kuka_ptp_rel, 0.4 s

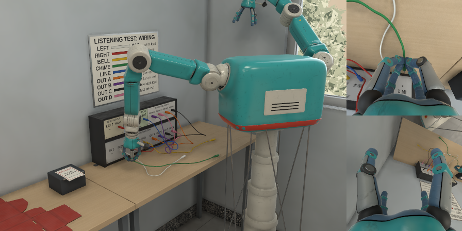R joints 136 28 -87 29 124 -114 -61, 480 -90 1447, 14 10 -98, -17 98 7, 126, tips 0 -73 123, 72 0 123, 0 72 123, -72 0 123. L joints 17 112 -91 112 75 -5 14, 149 617 833, 19 3 -98, -98 10 -19, 4, tips 0 7 121, 7 0 122, 0 -11 124, -12 0 124. Torso joints 509. Base. Camera -1316 776 1485, 93 -23 -29, -24 -97 -1

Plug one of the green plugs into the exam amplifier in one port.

L: PTP_REL {A1 3.98, A2 -1.93, A3 -1.77, A4 -6.40, A5 53.08, A6 -3.38, A7 -54.08}
L: GRIP(0.0)
